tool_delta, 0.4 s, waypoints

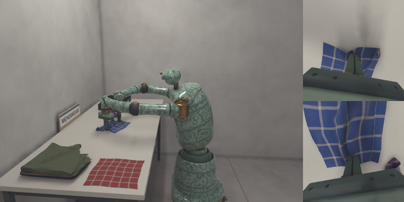R -275 632 1793, -1 100 0, -97 -1 24, 2. L -350 632 1618, -1 100 0, -89 -1 45, 2. Base. Camera 1436, 0 25 97, 100 0 0

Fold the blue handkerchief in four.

R501500459501501500499 L501499460501499501499 B500500500
